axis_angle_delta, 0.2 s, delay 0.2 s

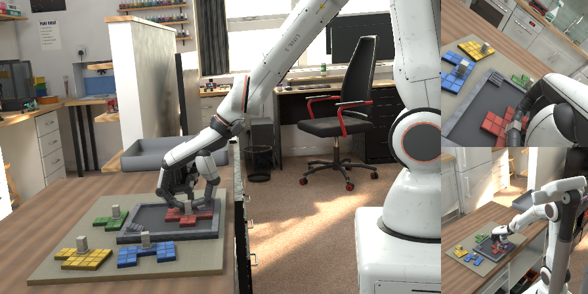R 549 -22 38, 6 2 -100, 98 17 6, 0, tips 24 49 154, 26 80 157, 9 61 97, -13 57 86, -30 53 77. Camera 209 899 389, 26 -94 -21, -97 -25 -7

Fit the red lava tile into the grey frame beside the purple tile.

position: 0.0 0.1 0.2; rotation: -0.24 0.55 0.80 0.1; gripper: 0.6; thumb: 0.0 -0.5 0.0; index: -0.1 0.5 0.0; middle: 0.0 0.1 0.1; ring: 0.0 0.0 0.0; little: 0.1 0.1 0.0
